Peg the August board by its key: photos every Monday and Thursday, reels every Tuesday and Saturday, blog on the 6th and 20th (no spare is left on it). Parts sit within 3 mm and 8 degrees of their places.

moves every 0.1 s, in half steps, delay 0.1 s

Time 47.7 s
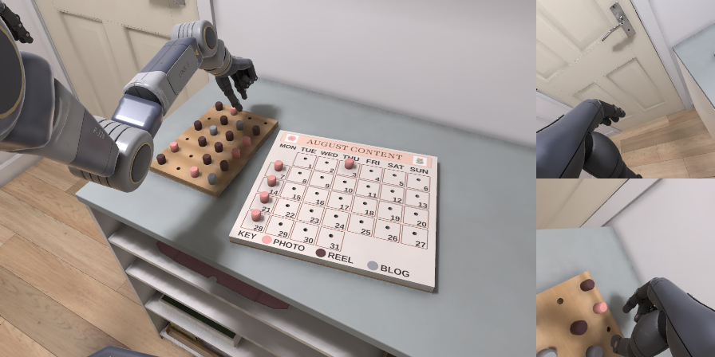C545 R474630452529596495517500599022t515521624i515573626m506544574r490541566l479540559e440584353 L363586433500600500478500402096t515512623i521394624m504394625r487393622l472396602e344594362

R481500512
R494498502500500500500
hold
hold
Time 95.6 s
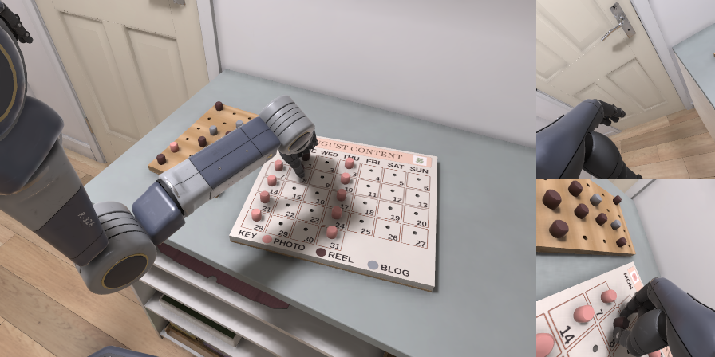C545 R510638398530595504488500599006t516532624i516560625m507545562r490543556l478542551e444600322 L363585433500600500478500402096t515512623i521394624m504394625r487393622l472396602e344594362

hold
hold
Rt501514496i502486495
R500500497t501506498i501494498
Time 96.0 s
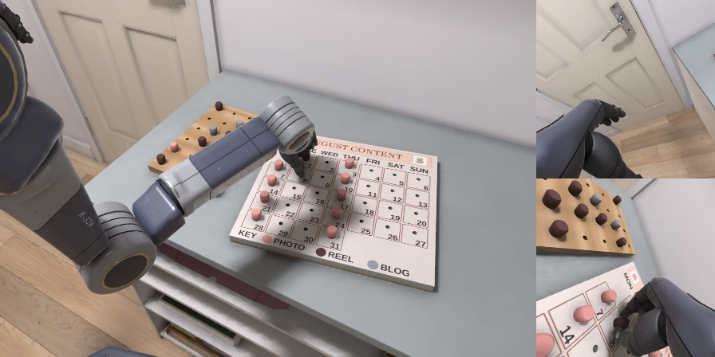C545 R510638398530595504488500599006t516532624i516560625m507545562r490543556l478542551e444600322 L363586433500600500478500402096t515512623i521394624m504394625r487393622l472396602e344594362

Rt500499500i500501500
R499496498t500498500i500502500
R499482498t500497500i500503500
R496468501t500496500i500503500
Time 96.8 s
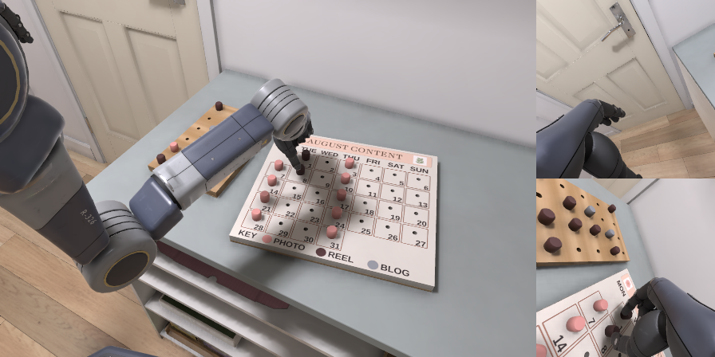C545 R505630401530595503490500599020t516522624i516571626m507544567r490540559l478541554e443601321 L363585433500600500478500402096t515512623i521394624m504394625r487393622l472396602e344594362

R414488538500510500500m500500505
R408494541500510500500m500499504r500500502l500500502
R405498543501510502500m500500502r500500502
R405500543501512502500m500500501r500500502l501500502
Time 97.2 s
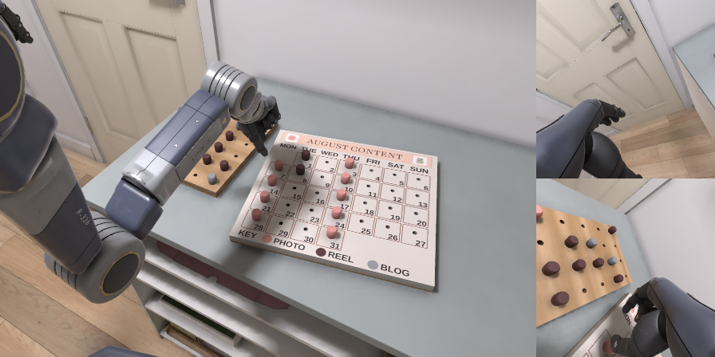C545 R486628409530596501497500600022t515521624i516572626m506543573r490540563l478540557e439601318 L363586433500600500478500402096t515512623i521394624m504394625r487393622l472396602e344594362

R407502542500512500500m500500501r500500502
R408504541500510500500
R417506539501510502500r500500501l500499501
R427508532501508502500
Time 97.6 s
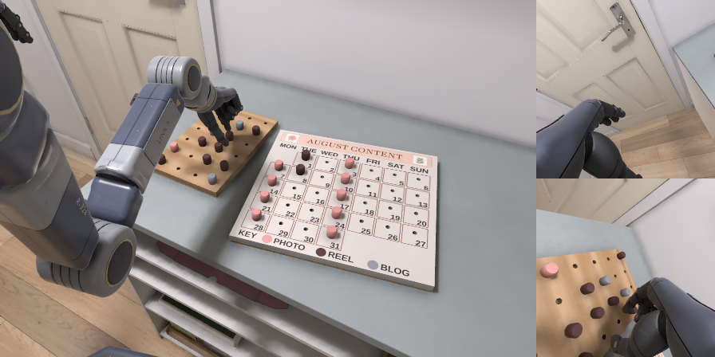C545 R466629419530596499505500600022t515521624i516572626m506543574r490540565l479540559e437601321 L363586433500600500478500402096t515512623i521394624m504394625r487393622l472396602e343594362

R443508526500506500500
R459506517500506500500
R478502508
hold
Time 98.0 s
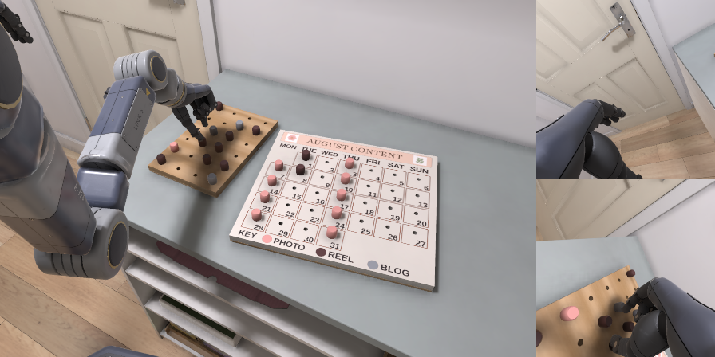C545 R455631424529596497510500599022t515521624i516572626m506543574r490540566l478539560e435600324 L363586433500600500478500402096t515512623i521394624m504394625r487393622l472396602e344594362

hold
hold
R500522497t500505500i500495500
R499540496
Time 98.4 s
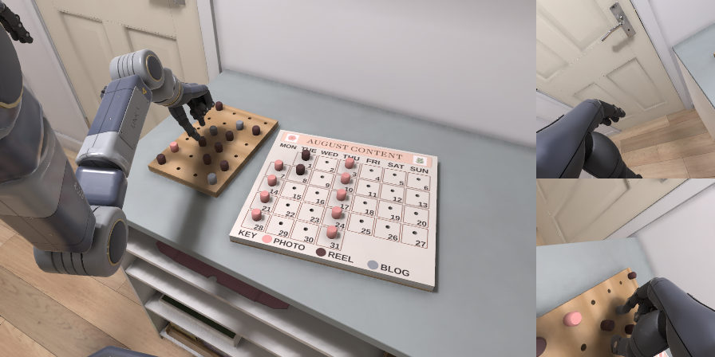C545 R455631424529596498510500599022t515521624i516572626m506543574r490540566l478539560e435600324 L363586433500600500478500402096t515512623i521394624m504394625r487393622l472396602e344594362

R499538496i499495500
R500524497t500504500i500494500
R502510499t500504500i500494500
R502502499i501494500
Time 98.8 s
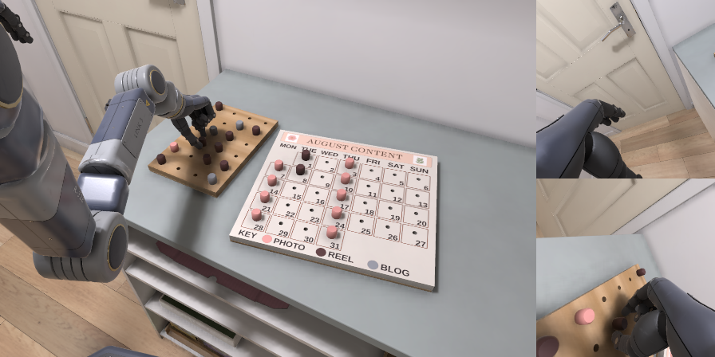C545 R454638424529596497510500600012t515527624i515565626m506543574r490540566l478539560e436600322 L363586433500600500478500402096t515512623i521394624m504394625r487393622l472396602e343594362

Rt499504500i500494500
Rt499504500i500494500
Rt500502500i500496499
Rt501507498i501491497m500500498r500500499l501501498
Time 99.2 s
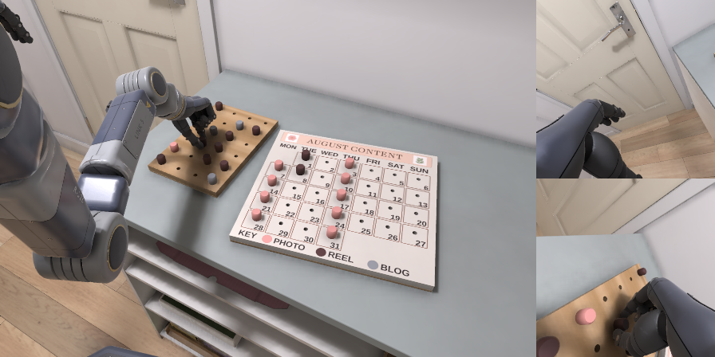C545 R455638424529596497510500600007t515530625i515560627m506543574r490540566l478539560e435600322 L363586433500600500478500402096t515512623i521394624m504394625r487393622l472396602e343594362

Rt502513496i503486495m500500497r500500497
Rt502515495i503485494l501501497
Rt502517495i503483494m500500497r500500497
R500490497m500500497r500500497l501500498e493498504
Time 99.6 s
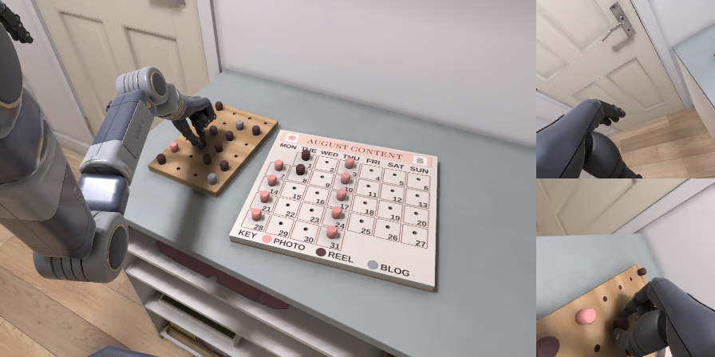C545 R455639424529596497510500599006t515531624i517559626m506544572r490540563l479540557e436600322 L363586433500600500478500402096t515512623i521394624m504394625r487393622l472396602e343594362

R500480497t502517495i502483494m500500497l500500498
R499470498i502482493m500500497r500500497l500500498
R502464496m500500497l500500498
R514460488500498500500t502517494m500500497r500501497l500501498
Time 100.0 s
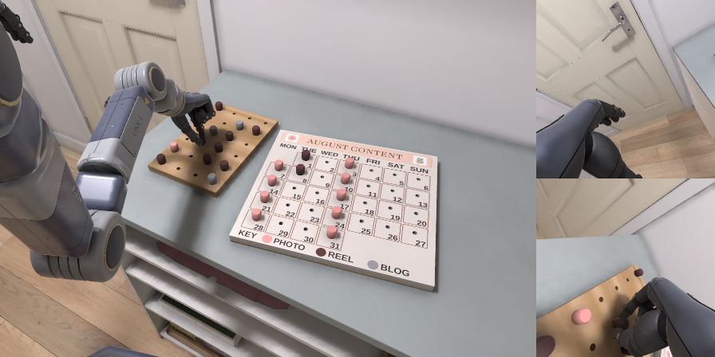C545 R455634424529596497510500599006t515531624i516559626m506544568r490540560l479540555e434600323 L363586433500600500478500402096t515512623i521394624m504394625r487393622l472396602e343594362

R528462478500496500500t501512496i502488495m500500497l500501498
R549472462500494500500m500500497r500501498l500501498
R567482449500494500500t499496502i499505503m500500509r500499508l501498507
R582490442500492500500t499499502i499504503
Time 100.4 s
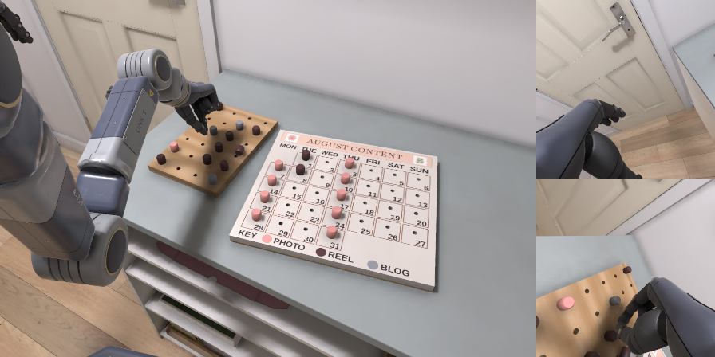C545 R463627418529596498507500600000t516539622i517549623m506544564r490541558l478541552e437601319 L363586433500600500478500402096t515512623i521394624m504394625r487393622l472396602e343594362

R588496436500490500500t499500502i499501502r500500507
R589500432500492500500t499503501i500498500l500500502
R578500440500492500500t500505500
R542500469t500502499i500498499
